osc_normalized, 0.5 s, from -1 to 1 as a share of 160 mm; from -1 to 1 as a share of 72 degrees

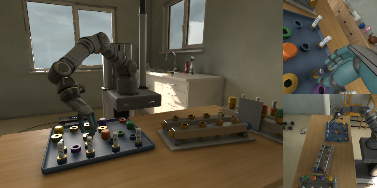R 506 -292 68, 0 0 -100, 85 53 0, 29, tips 12 18 105, 20 60 105, 6 60 106. Base. Camera 1050 -328 307, -90 39 -21, 39 92 0

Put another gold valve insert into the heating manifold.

[0.005, 0.009, -0.003, 0.000, 0.000, 0.000, 0.27, 0.000, 0.000, 0.000, 0.000, 0.000, 0.000, 0.000, 0.000, 0.000, 0.000, 0.000, 0.000]
